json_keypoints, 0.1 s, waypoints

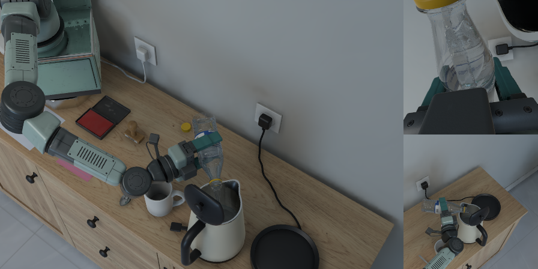R 471 424 231, -34 94 0, 1 0 -100, 64. Camera 1202 280 1309, -58 9 -81, 15 99 0
{"arm": {"points": [512.4, 311.2, 231.8, 470.6, 424.0, 273.1, 471.5, 423.9, 189.3]}}

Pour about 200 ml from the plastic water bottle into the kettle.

{"arm": {"points": [513.2, 311.7, 233.0, 472.5, 424.2, 273.6, 471.2, 424.5, 194.8]}}
